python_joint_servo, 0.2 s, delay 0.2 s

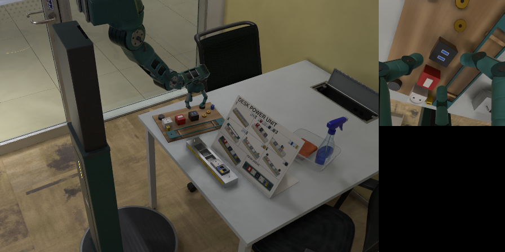R joints -22 30 50 39 -66 104, 505 237 110, 0 0 -100, -8 -100 0, 61, tips 0 -39 152, 34 19 153, -34 20 152. Torso joints 824. Base. Camera -359 -1269 1323, 38 69 -62, 88 -47 2
arm.servo_j([-0.376, 0.520, 0.881, 0.687, -1.153, 1.820])
arm.gripper.move(0.061)
arm.move_thumb(0.000, -0.039, 0.152)
arm.move_index(0.034, 0.019, 0.153)
arm.move_middle(-0.034, 0.020, 0.152)
torso.move(0.824)
base.move(0.000, 0.000, 0.000)

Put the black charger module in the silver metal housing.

arm.servo_j([-0.375, 0.512, 0.906, 0.685, -1.165, 1.828])
arm.move_thumb(0.000, -0.038, 0.152)
arm.move_index(0.033, 0.019, 0.153)
torso.move(0.815)
